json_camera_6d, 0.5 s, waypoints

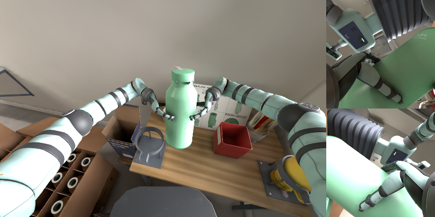R 120 9 528, -94 28 20, 0 58 -81, 81, tips 20 -20 99, 20 90 104, 4 93 104. L 37 10 529, 95 26 17, 2 -58 81, 81, tips 20 22 98, 19 -90 104, 5 -92 104. Base. Head 0 45. Camera 735, 0 -66 -75
{"right": {"position": [0.120, 0.009, 0.528], "rotation": [0.343, 0.764, 0.546, -0.003, 0.583, -0.813], "gripper": 0.081, "thumb": [0.020, -0.020, 0.099], "index": [0.020, 0.090, 0.104], "middle": [0.004, 0.093, 0.104]}, "left": {"position": [0.037, 0.010, 0.529], "rotation": [-0.311, 0.772, 0.555, 0.017, -0.579, 0.815], "gripper": 0.081, "thumb": [0.020, 0.022, 0.098], "index": [0.019, -0.090, 0.104], "middle": [0.005, -0.092, 0.104]}, "base": [0.000, 0.000, 0.000], "head": [0.001, 0.786]}

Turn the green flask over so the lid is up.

{"right": {"position": [0.138, 0.053, 0.577], "rotation": [0.343, 0.575, 0.742, 0.040, 0.781, -0.624], "gripper": 0.080, "thumb": [0.013, -0.004, 0.105], "index": [0.017, 0.086, 0.105], "middle": [0.003, 0.089, 0.105]}, "left": {"position": [0.070, 0.056, 0.576], "rotation": [-0.307, 0.596, 0.742, -0.010, -0.782, 0.624], "gripper": 0.080, "thumb": [0.013, 0.005, 0.105], "index": [0.017, -0.085, 0.106], "middle": [0.004, -0.089, 0.105]}, "base": [0.000, 0.000, 0.000], "head": [0.002, 0.786]}
